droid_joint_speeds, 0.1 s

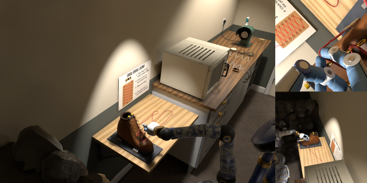R joints 7 8 26 101 -73 49 -23, 628 -7 964, 75 -48 -45, 34 87 -37, 14, tips 0 28 100, 8 3 147, -8 4 147. Torso joints 257. Base. Camera 121 1125 2038, 38 -75 -54, -87 -48 5

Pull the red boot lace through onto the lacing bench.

[0.08, 0.04, -0.07, -0.01, -0.03, -0.14, -0.03, 0.93, 0.000, 0.000, 0.000, 0.000, 0.000, 0.000, 0.000, 0.000, 0.000, 0.000, 0.000, 0.000, 0.00]
